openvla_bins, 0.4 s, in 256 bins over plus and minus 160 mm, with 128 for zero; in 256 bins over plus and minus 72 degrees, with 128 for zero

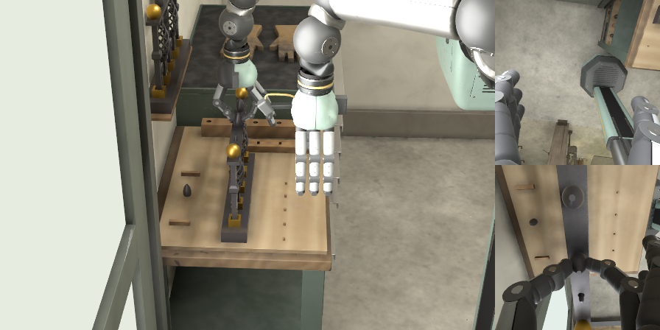R -23 -115 1939, 1 85 52, 100 2 -5, 9, tips 0 -13 142, 23 81 144, 0 14 144, -23 83 143. L 114 -3 1449, 1 85 52, 3 -52 85, 126, tips 0 76 145, 23 -74 147, 0 -74 147, -23 -74 147. Base. Camera 2025, -1 -85 -52

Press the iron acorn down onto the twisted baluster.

127 119 122 128 128 128 1 128 128 128 128 126 129 128 129 128 128 128 128 127 128 128 128 128 128 255 128 128 128 128 128 128 128 128 128 128 128 128 128 128 128
